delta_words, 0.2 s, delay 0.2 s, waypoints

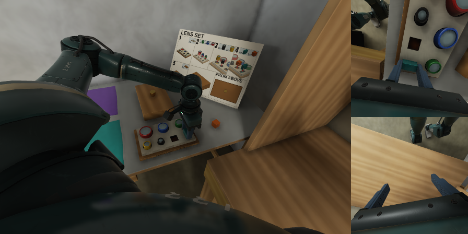R 365 301 -46, 0 100 -1, -75 1 66, 110. L 46 475 382, -1 100 0, -33 0 94, 37. Base. Head 41 46. Camera 1371, 0 72 70, 100 0 0

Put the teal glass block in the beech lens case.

R right 0 tipaway 0 L down 6 tipaway 0 close 5 B500500500 E502500
